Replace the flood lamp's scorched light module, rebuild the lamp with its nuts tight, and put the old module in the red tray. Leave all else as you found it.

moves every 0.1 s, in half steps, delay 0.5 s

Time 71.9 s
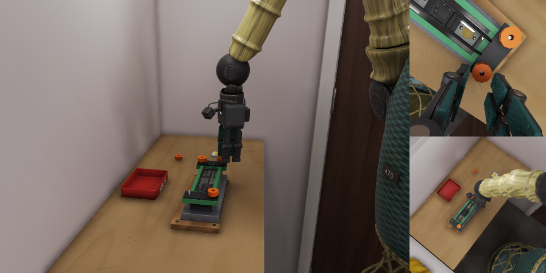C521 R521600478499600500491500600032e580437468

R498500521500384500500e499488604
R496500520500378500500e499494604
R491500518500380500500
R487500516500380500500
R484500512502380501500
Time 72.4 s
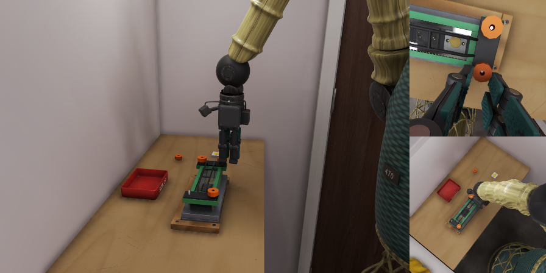C521 R521600477500600500507500600024e580438461

R482498508501380503500
R479500505499380502500
R481500501499390502500
R487498500499424502500
R492498498499460502500e497508528
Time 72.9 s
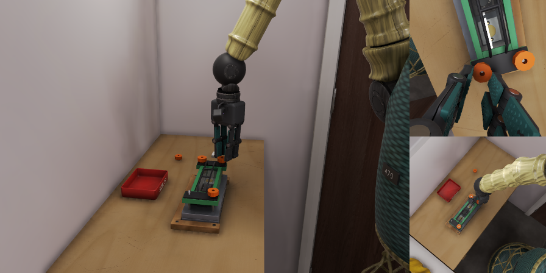C521 R519600482500600500413500549024e579438489

R496498498501486503500e498500504
hold
hold
R509500500498550499508
R517500502498598499500
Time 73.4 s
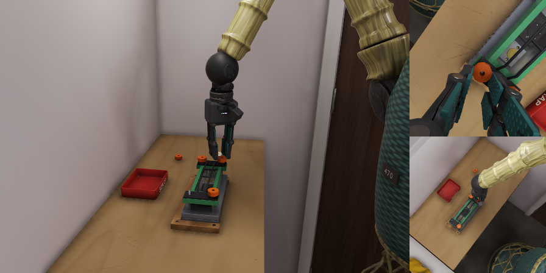C521 R515600483500600499405500469024e578443510

R520500497500618500500
R520498493500622500500e509478387
R519500490500620500500
R517500486500620500500
R512500482498618499500
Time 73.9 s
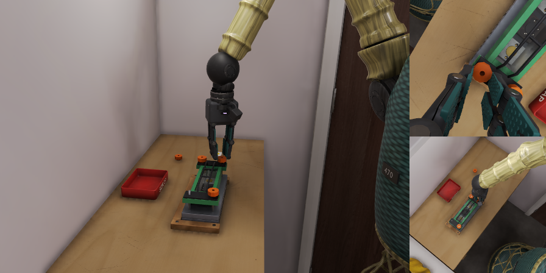C521 R516600483500600499400500492029e578442507

R509500480498616499500
R505500482499620497500
R501500480499612497500
R498500483500578500500e499512422
R498500495500532500491e501506464
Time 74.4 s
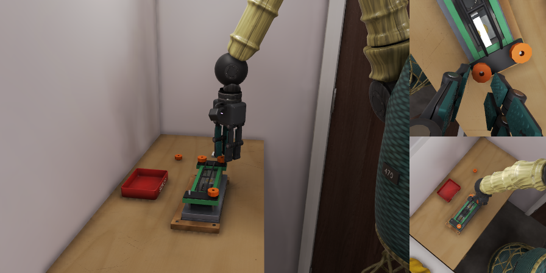C521 R520600480499600500449500586032e580437478

R502500510500464500500
R502500517500408500500
R499500520500384500500
R494498520500382500500
R491498518500382500497e498498601
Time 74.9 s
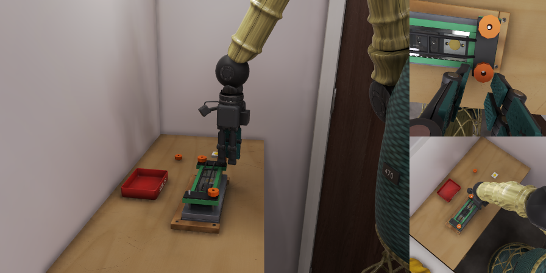C521 R521600476500600500537500593028e579440452

R487498516499380502497
R483498511501380503500
R482498508501382503500
R480498503499382502500
R479498500499388502500
